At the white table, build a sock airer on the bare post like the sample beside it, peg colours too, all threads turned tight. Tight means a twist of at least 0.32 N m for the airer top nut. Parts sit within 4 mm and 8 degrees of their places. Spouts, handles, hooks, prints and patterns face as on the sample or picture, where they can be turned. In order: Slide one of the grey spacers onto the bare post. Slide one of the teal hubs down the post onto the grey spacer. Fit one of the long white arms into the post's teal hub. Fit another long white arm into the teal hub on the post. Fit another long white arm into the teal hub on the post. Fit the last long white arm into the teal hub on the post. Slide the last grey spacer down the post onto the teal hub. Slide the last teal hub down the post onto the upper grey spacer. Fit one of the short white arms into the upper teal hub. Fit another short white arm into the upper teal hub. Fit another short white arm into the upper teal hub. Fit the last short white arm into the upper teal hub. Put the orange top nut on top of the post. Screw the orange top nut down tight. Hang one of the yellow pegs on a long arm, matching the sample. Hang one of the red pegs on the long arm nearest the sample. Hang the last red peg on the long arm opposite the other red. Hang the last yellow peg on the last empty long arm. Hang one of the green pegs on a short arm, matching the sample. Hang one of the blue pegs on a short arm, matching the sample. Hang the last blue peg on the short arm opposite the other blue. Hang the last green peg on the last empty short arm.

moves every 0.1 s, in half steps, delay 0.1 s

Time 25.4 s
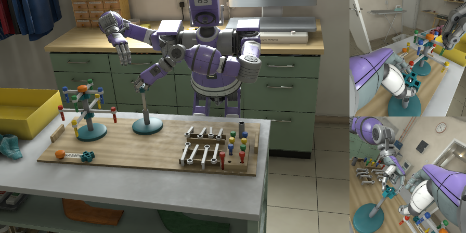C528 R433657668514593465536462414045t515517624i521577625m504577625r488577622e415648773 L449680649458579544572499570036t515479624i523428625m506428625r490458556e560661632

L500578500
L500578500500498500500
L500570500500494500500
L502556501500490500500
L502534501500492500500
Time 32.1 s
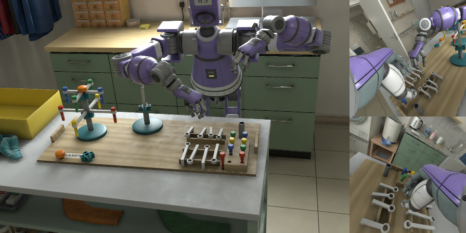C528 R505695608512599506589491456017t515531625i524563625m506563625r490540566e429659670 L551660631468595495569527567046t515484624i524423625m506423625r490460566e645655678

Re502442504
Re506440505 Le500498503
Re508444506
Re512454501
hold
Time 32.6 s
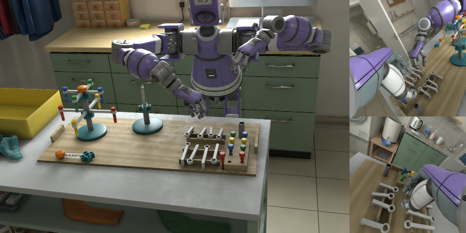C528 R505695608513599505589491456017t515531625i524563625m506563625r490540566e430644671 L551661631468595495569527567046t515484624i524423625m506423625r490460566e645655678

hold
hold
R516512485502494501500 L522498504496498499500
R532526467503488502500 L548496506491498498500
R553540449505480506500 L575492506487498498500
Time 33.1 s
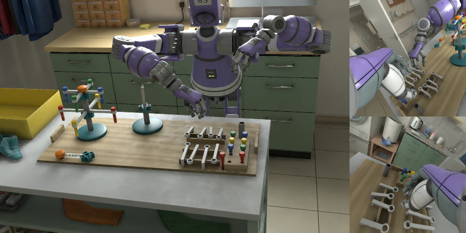C528 R505696607512599506590491457017t515531625i524563625m506563625r490540566e432642670 L552660632468595494569528567046t515484624i524423625m506423625r490460566e646655680

R562550437507476508500e610546430 L590490507482498497500
R565558433505478506500e629550431 L596488509481496496500
R557560437504480505500 L591488508481496496500
R538556456501486506500 L572490506487496498500
R523548472501490506500 L552492504491498498500
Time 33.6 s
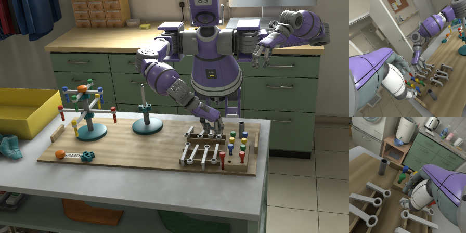C528 R520708592506599513597498474017t515531625i524563625m506563625r490540566e460655654 L574658633471593479568536564046t515484624i524423625m506423625r490460566e651655705

R508528486 L528494503
L510498500498500499500
hold
hold
R498508499
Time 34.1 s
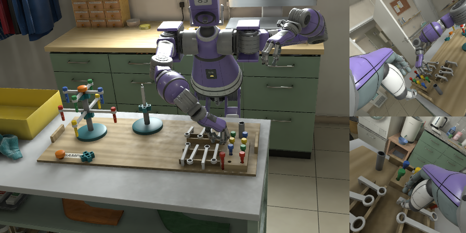C528 R523715589503599514598500479017t515531625i524563625m506563625r490540566e471660652 L582656634472593474568538563046t515484624i524423625m506423625r490460566e651656712

R500518500
R500524500
R500520500
R500516500
R500510500t500504500i500497500m500498500
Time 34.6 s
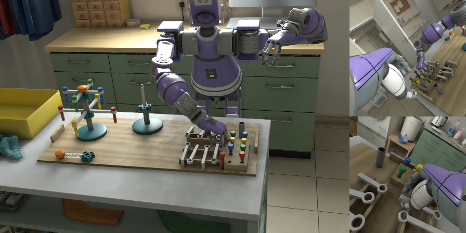C528 R523719589503599514598500478017t515531625i524563625m506563625r490540566e471663652 L582656634472593474568538563046t515484624i524423625m506423625r490460566e651656712

Rt500506500i500495500m500495500
R500502500t500506500i500495500
Rt500506500i500494500m500495500
Rt500501500i500499500m500498500
Rt501508497i499496498m500497498r500500499
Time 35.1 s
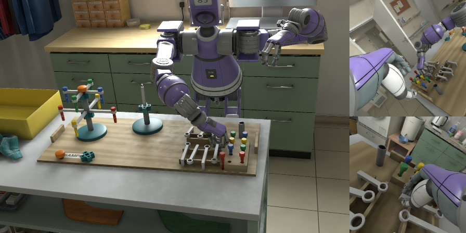C528 R523720589503599514598500478009t515535625i524559626m506559626r490540566e472663652 L582656634472593474568538563046t515484624i524423625m506423625r490460566e651656712

Rt502516494i498493497m500494497r500500497
Rt503522491i498490496m500491495
Rt502520492r500500497
R500496500r500500497
R500474500498502499500r500500497
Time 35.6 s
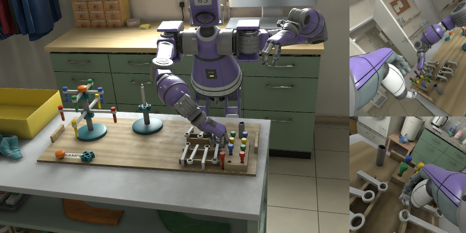C528 R523720589503599514598500478006t515537624i524558625m507559625r490540563e472663652 L582656634472593474568538563046t515484624i524423625m506423625r490460566e651656712

R496448502498508499500r500500497
R482428511500518500500e432442514
R467422525500530500500r500501497e408422524
R446422539500538500500 Le501504498
R430426550501540498500 L499500502
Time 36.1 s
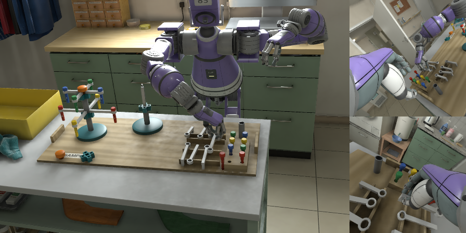C528 R519707591504599512594500467006t515537624i524558625m507559625r490540559e459653654 L582657634472593474568538563046t515484624i524423625m506423625r490460566e651656712

R421440559501540498500r500501498
R416446562500540500500e402430582
R411454566503540500500e413434590
R408460566503540500500r500501499
R408466564503536500500e424476596
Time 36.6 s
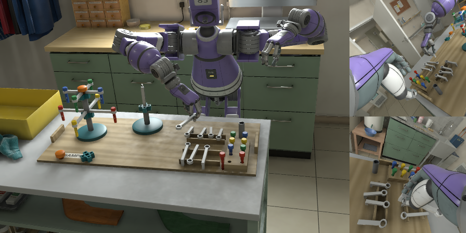C528 R498691605509599509576500435006t515537624i524558625m507559625r490542556e431633674 L582657634472593474568538563046t515484624i524423625m506423625r490460566e651657712

R403470563502536501500e420508598
R402474562502536501500e424532596
R399474559502536501500e432544594
R394480558502536501500e442550594
R395484557502536501500e453546597
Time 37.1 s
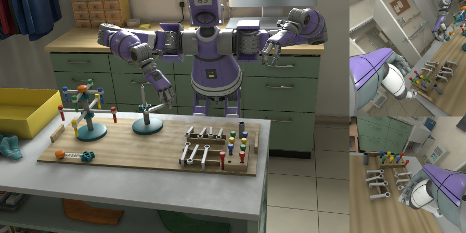C528 R474684621512599506550499413006t515537624i524558625m507559625r490543556e411635699 L582657634472593474568538563046t515484624i524423625m506423625r490460566e651657712

R397490558502536501500e464550593
R399494559502536501500
R406504562502536501500
R424510566502534501500
R452520564502532501500
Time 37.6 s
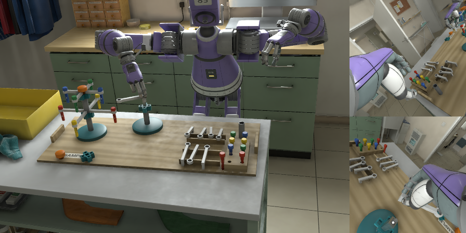C528 R447681636513599502519499402006t515537624i524558625m507559625r490543556e402648724 L582657634472593474568538563046t515484624i524423625m506423625r490460566e651657712

R480528557502528501500t503518493m498490495
R498536543502520501500
R507538530503514500500
R508526516
R504510505
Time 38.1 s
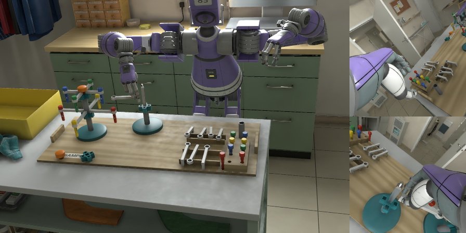C528 R441689649513599500497500400006t515537624i524558625m505558625r490543556e401657739 L582657634472593474568538563046t515484624i524423625m506423625r490460566e651657712

Rt503519493i498490496m500491496
hold
hold
R499506502494498498500t503525490i497487495m500488495
R498510503488498496500t504526488m500488494
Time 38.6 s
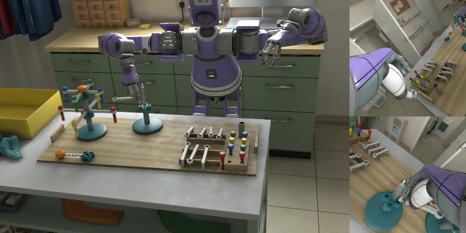C528 R442690650514599500496501400006t515537624i524558625m506558625r490543556e401657739 L582657634472593474568538563046t515484624i524423625m506423625r490460566e651657712

R498512503490500497500i497486495m500487494
R499510502
R500512500498500499500
R501514498
R500516500500500500500
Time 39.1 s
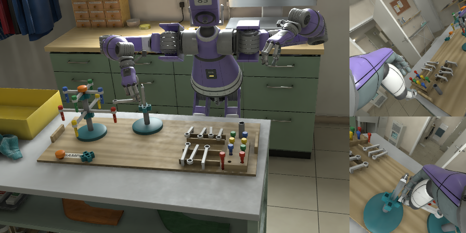C528 R442693650516599494497494400005t515538624i524558626m507558625r490543556e402660744 L582657634472593474568538563046t515484624i524423625m506423625r490460566e651657712

R502518501502502501500
R502516501
hold
R500508500502500501500
hold
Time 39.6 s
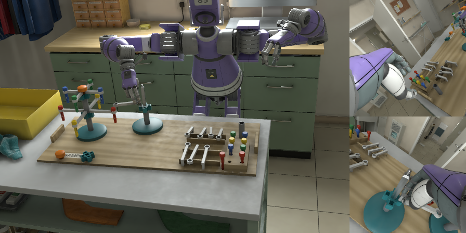C528 R442696650515599494496494400005t515538624i524558626m507558625r490543556e402660744 L582657634472593474568538563046t515484624i524423625m506423625r490460566e651657712

R502506501
hold
R500506500
R500516500
R502524501
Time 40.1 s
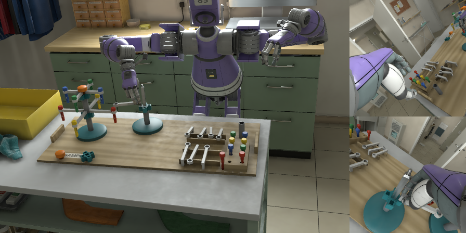C528 R442696650515599494496495400005t515538624i524558626m507558625r490543556e402660744 L582657634472593474568538563046t515484624i524423625m506423625r490460566e651657712

R502522501
hold
hold
hold
R500508500
